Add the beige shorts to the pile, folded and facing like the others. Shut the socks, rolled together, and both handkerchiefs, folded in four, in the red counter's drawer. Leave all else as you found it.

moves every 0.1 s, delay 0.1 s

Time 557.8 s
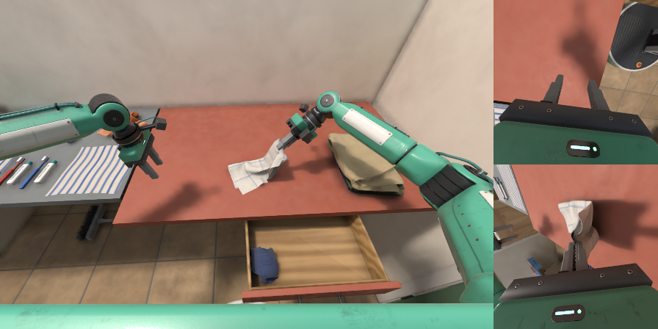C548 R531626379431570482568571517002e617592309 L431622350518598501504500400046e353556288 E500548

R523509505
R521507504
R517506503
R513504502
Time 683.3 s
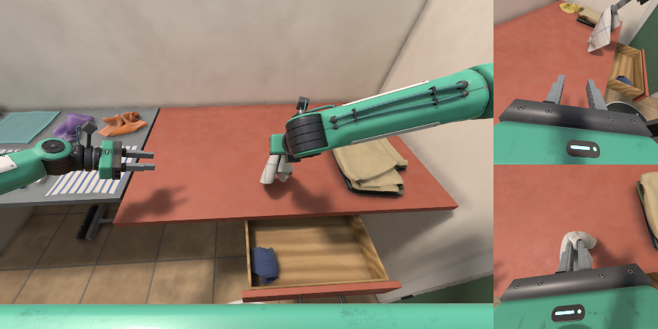C548 R529605358499579561600500502009e616528312 L431613353585542532536500407041e340564258 E500548

R496477509488500500500 L521496505503501492500
R496477509488500500500 L520496504503501492500
R495476509488500500500e490489502 L521497503503501493500e505517512
R494476509488500500500 L521497503503501494500e506520511
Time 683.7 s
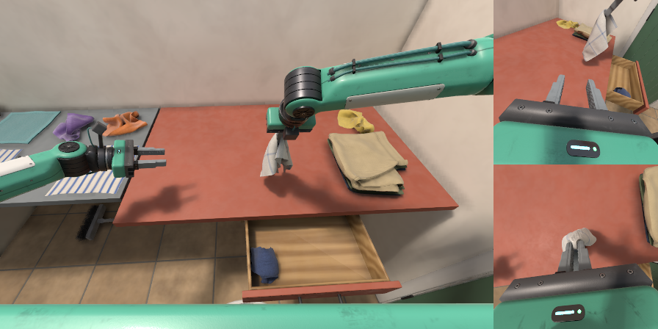C548 R527595362499589545600500502009e614523311 L439611356590530532534500406041e342568263 E500548

R493476510488500500500 L521497503503501494500e507524510
R493476512488500500500 L521497503503501493500e508525510
R492476512489500500500 L522498503502501493500e508525509
R492477512489500499500 L521497502502501494500e509525509
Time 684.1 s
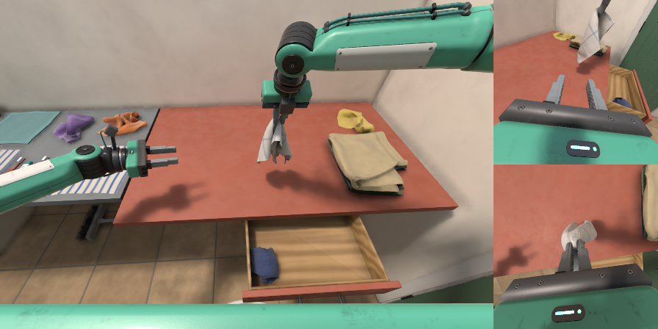C548 R523586367499596528600500502009e608520313 L448611358593520532532500405041e345577267 E500548

R493479510490500499500 L519497501502500495500e509523508
R494482508492500500500 L517497500502500495500e508520506
R496486506494500500500 L513498500e508518505
R498490504496500500500 L510498499501501498500e506513504
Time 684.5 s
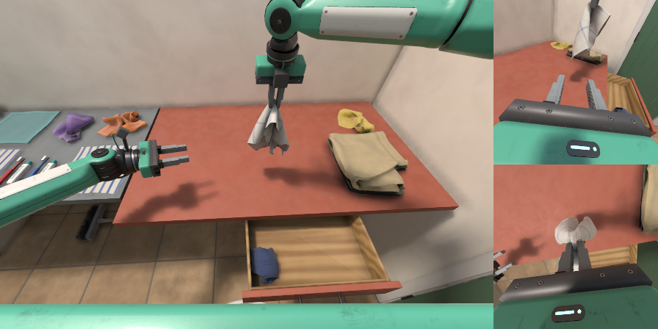C548 R520576372500599513600500502009e600518316 L457610358594511531532500405041e348586269 E500548

R499495502498500500500
L502499499500500499500
L501499499
hold
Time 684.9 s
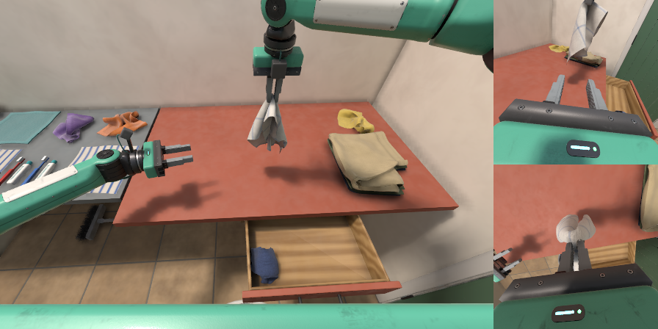C548 R519574374500600509600500502009e597518318 L459610359595509531531500405041e350590270 E500548

hold
hold
hold
hold
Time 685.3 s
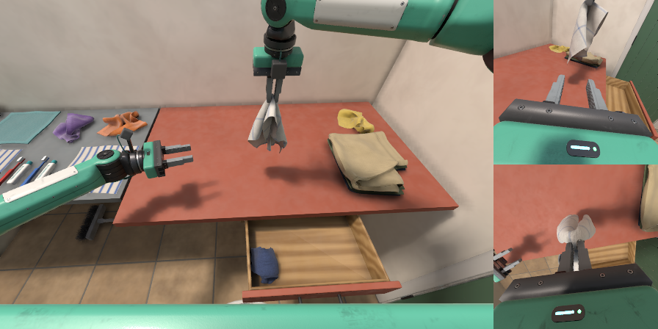C548 R519574374500600509600500502009e597518318 L459610359595509531531500405041e350590270 E500548

hold
hold
hold
hold
hold
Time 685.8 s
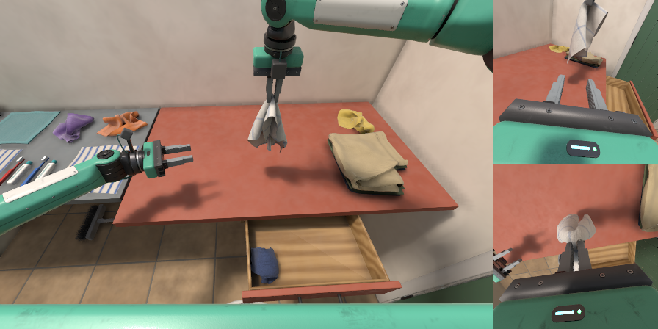C548 R519574374500600509600500502009e597518318 L459610359595509531531500405041e350590270 E500548

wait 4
R501496499 L505498501501500499500
R501493499 L508497503501500498500
R502490499 L512495505502499496500e510520505
R502487498 L516494506502499495497e514528505
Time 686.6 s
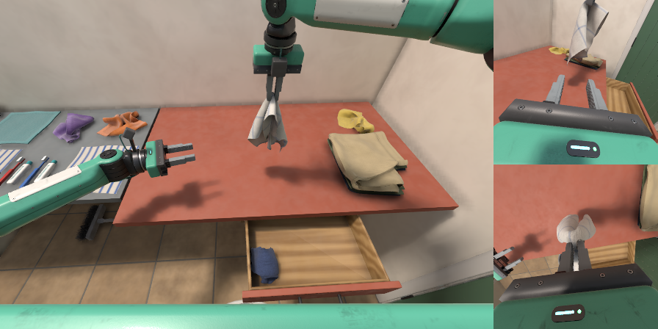C548 R519573374500600509600500502009e597518317 L461609360595506531531500405041e351591271 E500548

R501483498 L521494508502499493500e519533508
R501481499 L523492510503499492500e524535511
R501481499 L525492512504499492500e527537511
R501481499 L525492512504498492500e529536510
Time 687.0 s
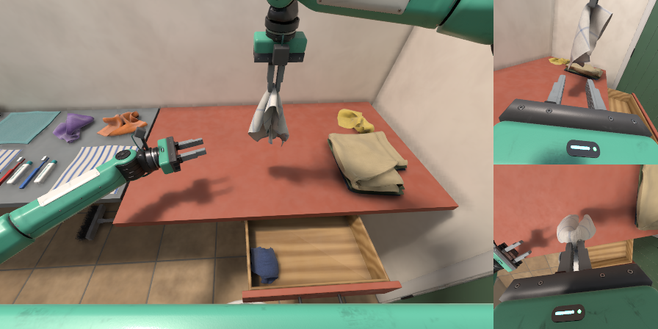C548 R519566374500600509600500502009e597515316 L470607364595495532532500405038e358604273 E500548

R501481499 L524492511503498491500e532536509
R501480498 L524492510503499491500e535536508
R501480498 L524493511503499492500e537534508
R501481499 L525492511503498492497e540532508
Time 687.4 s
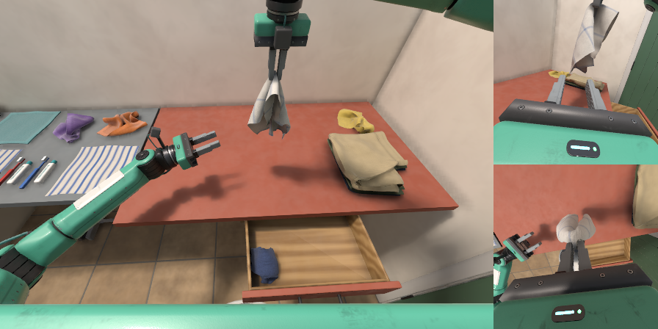C548 R519558374500600509600500502009e595512315 L480604369592481533534501406038e371620277 E500548

R501481499 L524492511503498492500e542531507
R501480499 L524492511503499492500e546530507
R501480498 L524493511503499492500e548527506
R500481499 L523493511503498492500e548524505
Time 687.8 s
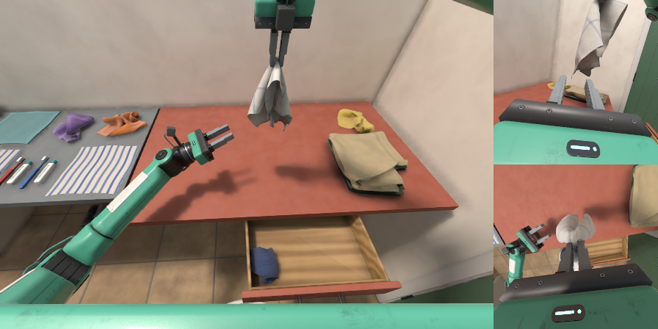C548 R519550374500600509600500502009e594509314 L491601374589469534535500406035e389633279 E500548

R500483498 L520494509503498492500e545520503
R500486498 L517494507503499494500e540515502
R500489499 L512495505502499496500e530509503
R501493499 L508497503501499497500
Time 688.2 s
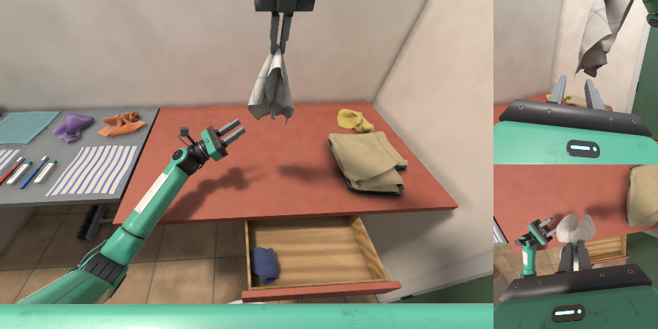C548 R519543374500600509600500502009e592506313 L499598378584458534537501407035e407642280 E500548

R500496499 L505498501
hold
hold
hold
R501499498
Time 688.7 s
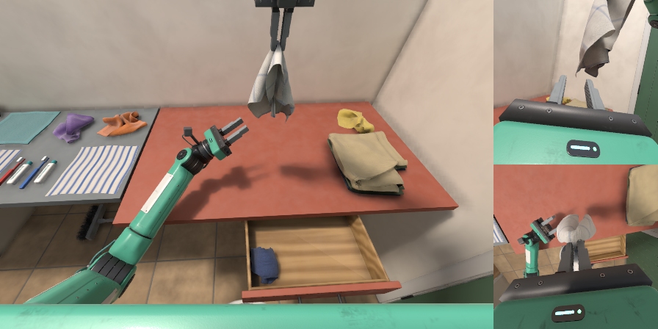C548 R519542374500600509600500502009e591505313 L501598379583456534538500407035e412643280 E500548

hold
hold
hold
hold
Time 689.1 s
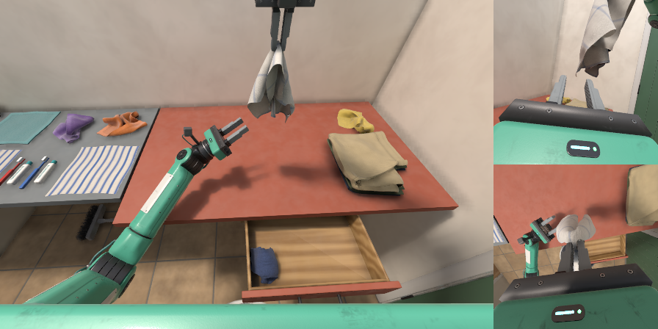C548 R519542374500600509600500502009e591505313 L501598379583456534538500407035e412643280 E500548

hold
R500499499
hold
hold
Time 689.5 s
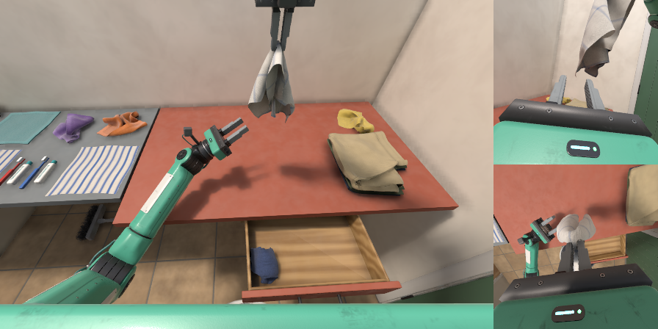C548 R519542374500600509600500502009e591505313 L501598379583456534538500407035e412643280 E500548

L504497501
L509494503
L516492505
L520490506
L522489507
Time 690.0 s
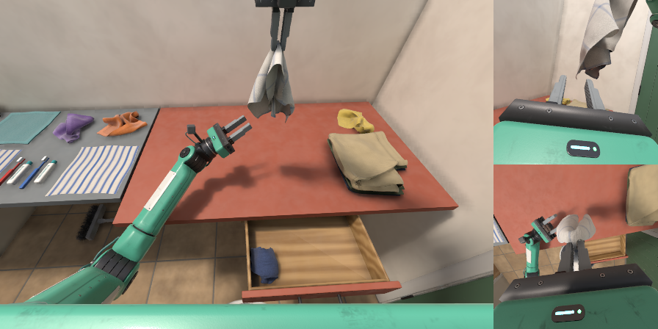C548 R519542374500600509600500502009e591505313 L504596381583456534538500407035e415643283 E500548

L520490506
L516491505e510494513
L512493503e506495510
L506496501
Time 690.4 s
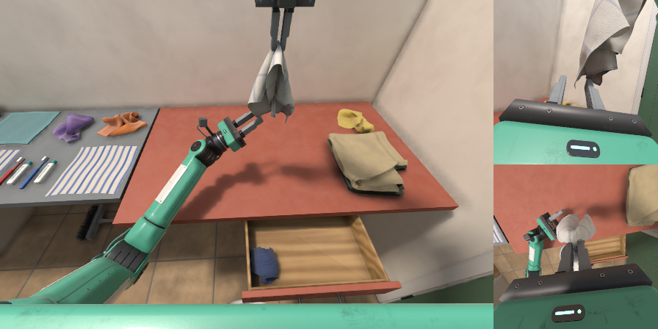C548 R519542374500600509600500502009e591505313 L513592384583456534538500407035e420641288 E500548

hold
hold
L500499499500500500481
L500499499
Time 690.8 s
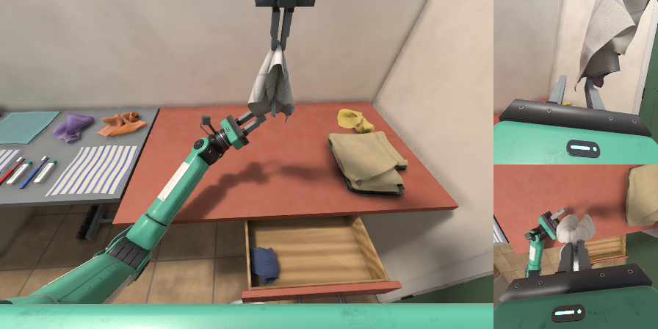C548 R519542374500600509600500502009e591505313 L514592384583456534538500407035e421640289 E500548

hold
hold
L500499499500500500484
hold
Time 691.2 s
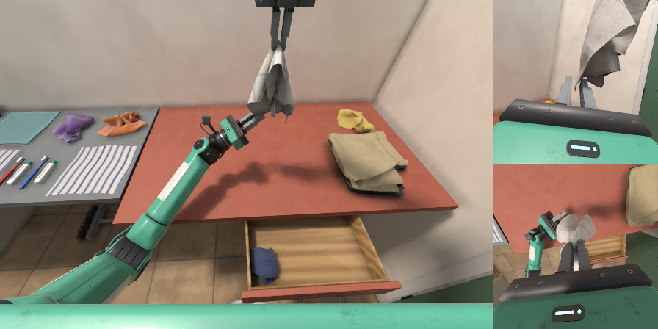C548 R519542374500600509600500502009e591505313 L514592384583456534538500407016e421640289 E500548

hold
hold
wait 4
R500502498500499500500 L496498498499501502500
R500506498 L492497498498501506500
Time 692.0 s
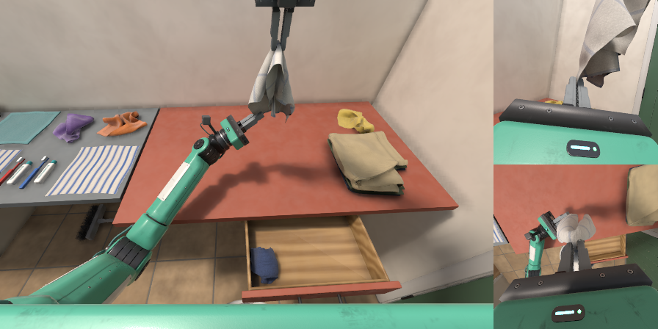C548 R519542374500600509600500502009e591505313 L514592384584457534538500407002e421640289 E500548

R501510498501498500500 L488495498497501510500
R501513498501497500500 L485493498496501512500
R501514498501497501500 L483493498495501513500
R501514498501497501500 L484493498495502514500
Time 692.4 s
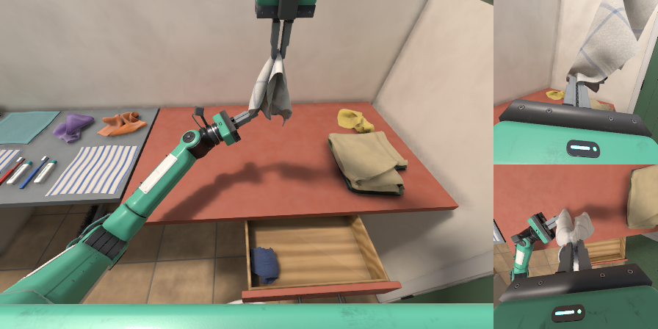C548 R519547373500600510600500506009e593507313 L509590384589472535537501407002e407632294 E500548

R502514498502497500500 L485493498495502514500e453450519
R502514498502497500500 L485492497495502514500
R502513497501497500500e504505501 L485492497495501514500
R502513497501497500500 L486491497495501514500
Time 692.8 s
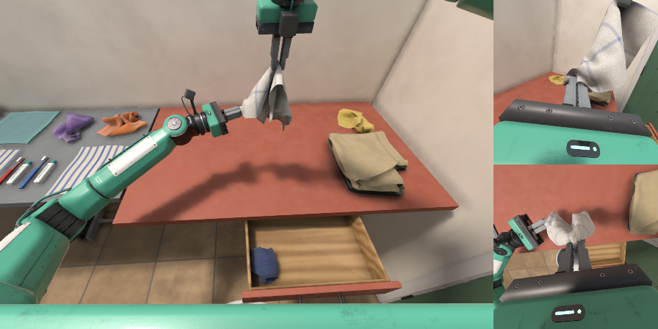C548 R520553373499599512600500510009e597510313 L502587384594493534534501406002e386612301 E500548

R502513498501497500500 L486491497495502513500
R503514498501497500500 L487491498495502514500
R503513498502497501500 L488491498495502514500
R502513498504497501500 L488490497495502514500
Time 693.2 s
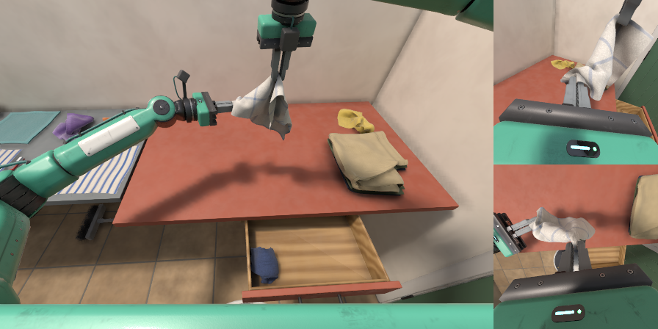C548 R521559373498599513599500514009e599513314 L496584384594514532533500405002e375590305 E500548

R502513498504496501500 L488490497496502514500e492460505
R502513497503496501500 L488490497496502514500e495462505
R502512497503497501500 L487489498496502514500e499469505
R503512498504497501500 L488488498496502514500
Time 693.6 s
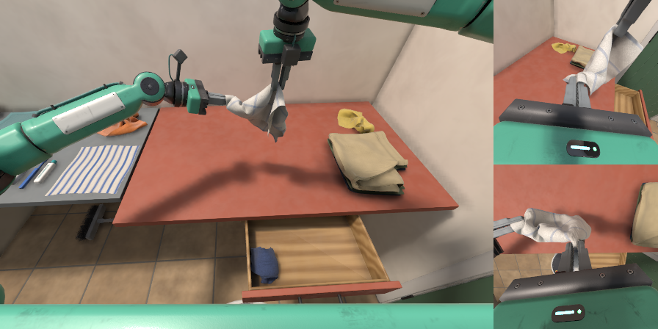C548 R521565372496598518598500520009e603515313 L490580383589535528530501405002e371572307 E500548

R503512498504496501500 L488488497496501514500
R503513498504496501500 L488487497496501514500
R503512498503496501500 L489486498496502514500
R502512497503497501500e506505499 L489486498495502514500
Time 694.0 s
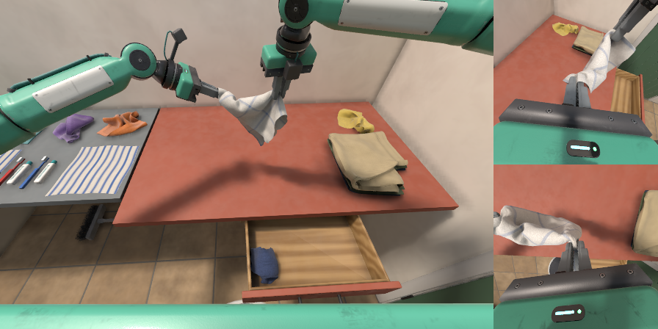C548 R522571372493597524597500525009e607518313 L484575383581554524528501404002e370561308 E500548

R502512497504497501500 L490487497495502514500
R503511498504497501500 L490486497496502514500
R503509498503497501500 L492488498497501511500
R502507498502497500511 L495491498498501508500
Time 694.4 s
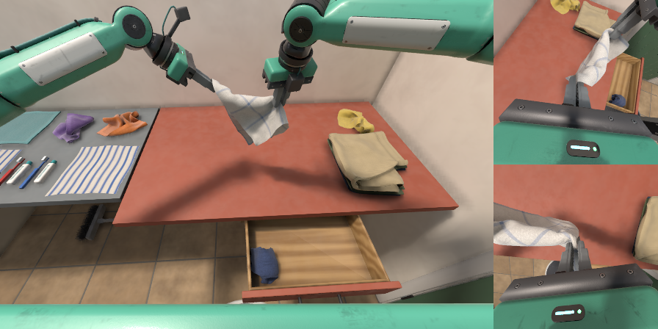C548 R523576371491595528596500530009e610521312 L479569382569571518525500403002e374550311 E500548

R501504498502497501500 L496493498499501505500
R501502498502497502516 L498494499499501504500e506490503
R502502497504496502500 L498494499499501504500
R503503497506494503500 L498492498499501505500
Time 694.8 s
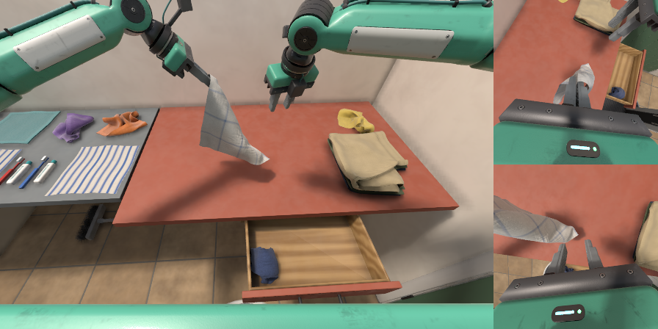C548 R523578371488594531594501534034e613522311 L478567382563576515524500403002e376545312 E500548

R504504497507491504500 L497491498499502507500
R504505497508490505500 L496490499499502509500
R504506496508490505500e518512492 L496490499498502509500
R504507496508489505503e519513491 L496490498498501509500
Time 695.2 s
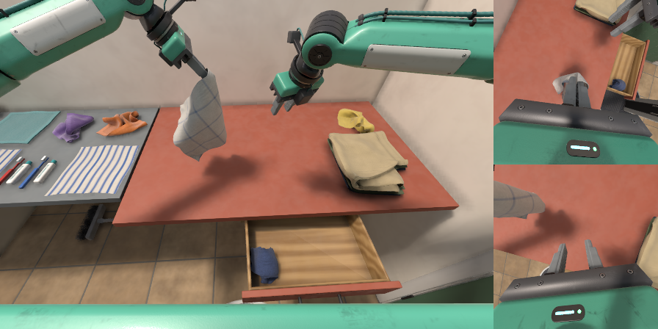C548 R525581370478589539589502546034e620526308 L476563382555583513521501402002e379540313 E500548

R503507497509489505500e518514491 L496491498498501509500
R502508497509490505500 L496491498498502509500
R503508497508490505500 L496491499498502509500
R503508497508490505500 L497492499498502508500
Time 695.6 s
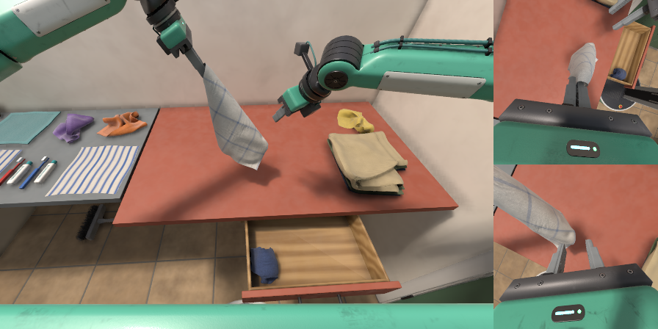C548 R526584369465582545580501560037e628532304 L474560382544590509519500402002e384534315 E500548

R503509497507489506500 L498493498499502508500
R502509497506488507500 L498493498499501507500
R501509497505488507500 L498493498499501506500
R501510497504488506500 L499493499499501506500
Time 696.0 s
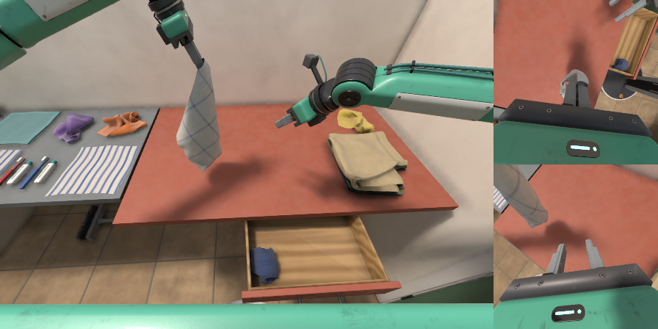C548 R527589368450573546569501573037e635540299 L473557382533594506517500401002e388529317 E500548

R501511497503488506500 L499494499499501506500
R501511497503488507500 L498494499499501506500
R501511496504488507500 L498495498499501505500
R502512496504488507500 L498494498500501505500
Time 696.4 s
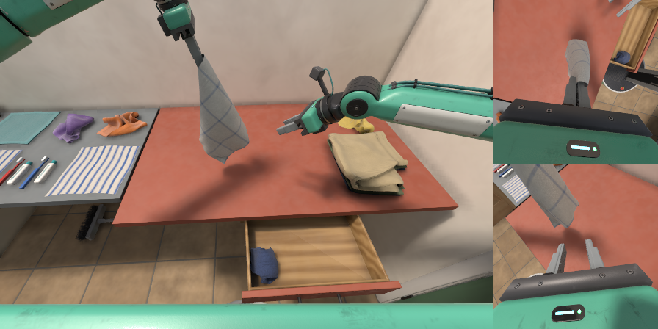C548 R527594368435566539554503584037e640548295 L472555382525597504515500401002e393526318 E500548

R502512496504488507500 L499494499500501506500
R501512497504488507500 L499495499499501506500
R501513497504488506500 L499497498499501506500
R501514496504488506500 L499497499499501506500
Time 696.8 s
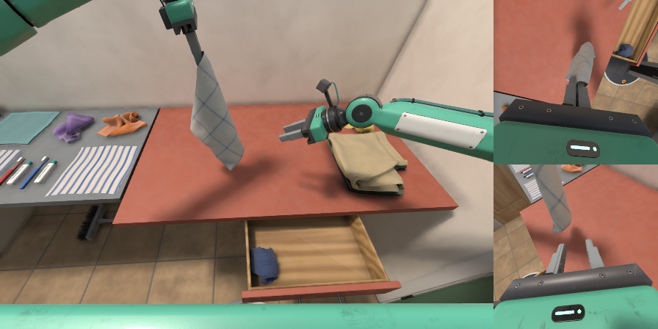C548 R528599367423556530538503592037e643559292 L472553382517599503514500401002e396523319 E500548

R501512497504489506500e500523498 L499497498499501505500
R501509497503491505500e498519500 L499497498500501504500
R500506497503493504500 L499498499500501503500
R499505498502495502500 L499498499
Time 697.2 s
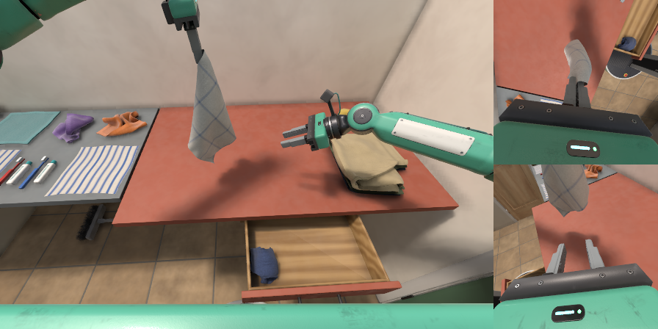C548 R529604366415549520524501597037e643568290 L472552382510600502513500401002e400521319 E500548

R499502498501498501500 L499499498500500501500
R499500499
hold
L499499499
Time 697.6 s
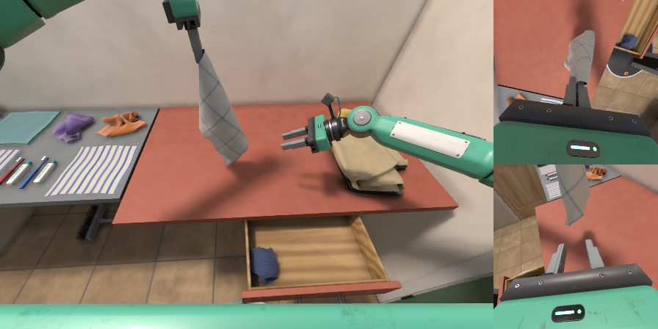C548 R529605366413547518521500598037e643571290 L472551382508600501512500401002e401520319 E500548

hold
hold
R498499499
L498499499e501498500
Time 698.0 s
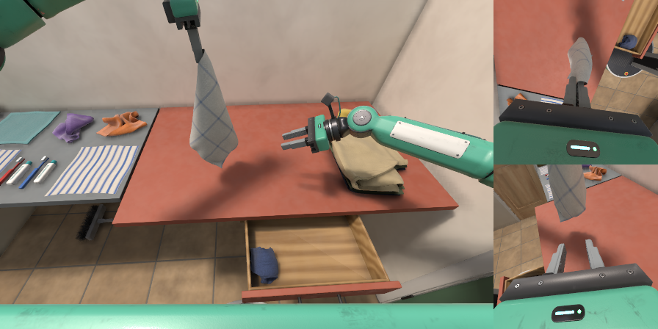C548 R529605366414547518521500598037e643571290 L472551382508600501512500401002e401520320 E500548

R498499499
L498499498
L499500498
hold
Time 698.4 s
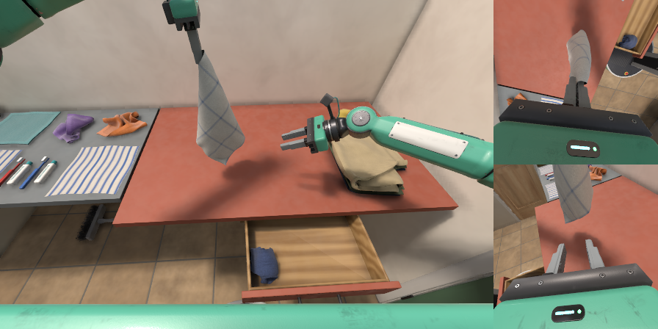C548 R528606366414547518521500598037e643572290 L471552382508600501512500401002e401520319 E500548

hold
hold
hold
hold
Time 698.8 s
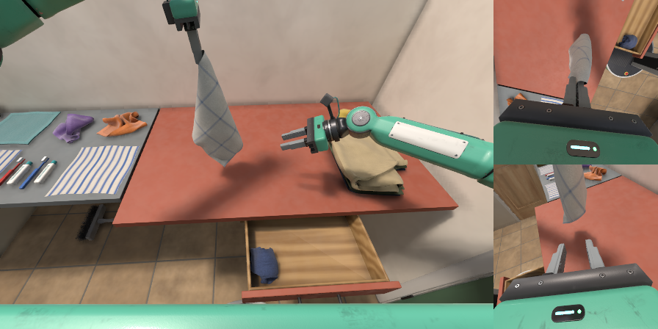C548 R528606366414547518521500598037e643572290 L472552382508600501512500401002e401520319 E500548

hold
hold
hold
hold
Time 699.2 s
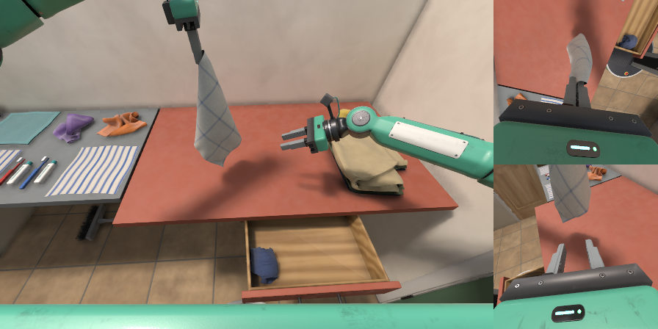C548 R528605366414547518521500598037e643572290 L472552382508600501512500401002e401520319 E500548

hold
hold
hold
hold
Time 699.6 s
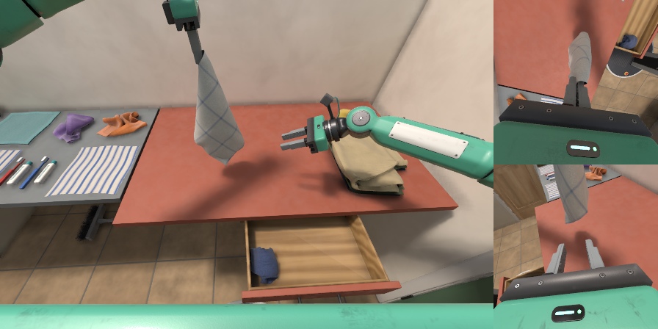C548 R528605366414547518521500598037e643572290 L472552382508600501512500401002e401520319 E500548

hold
hold
hold
hold
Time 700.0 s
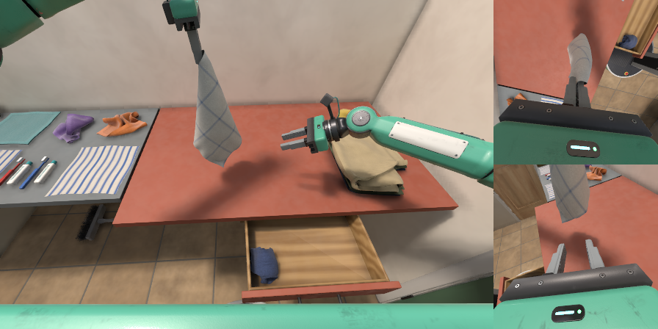C548 R528605366414547518521500598037e643572290 L472552382508600501512500401002e401520319 E500548

hold
hold
hold
hold
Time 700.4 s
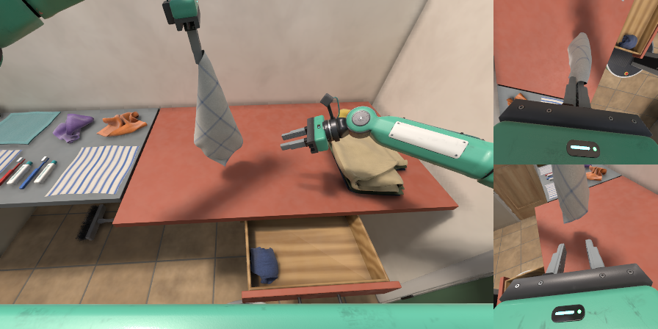C548 R528605366414547518521500598037e643572290 L472552382508600501512500401002e401520319 E500548

hold
hold
hold
hold
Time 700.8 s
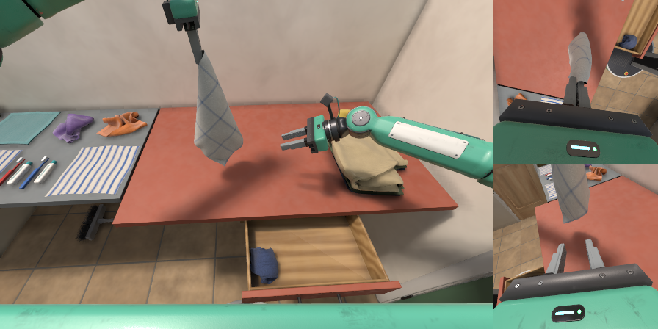C548 R528605366414547518521500598037e643572290 L472552382508600501512500401002e401520319 E500548

hold
hold
hold
hold
hold
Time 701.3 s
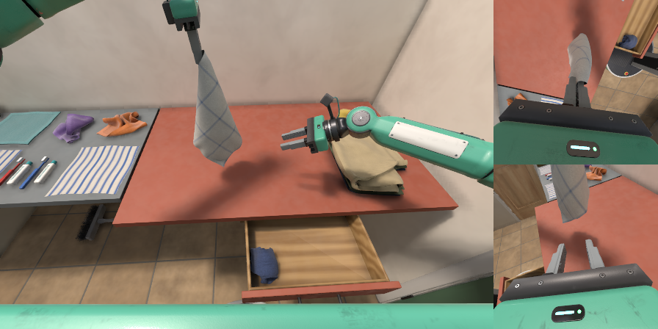C548 R528605366414547518521500598037e643572290 L472552382508600501512500401002e401520319 E500548

hold
hold
hold
L499499499500502500500
L499499499500504501500
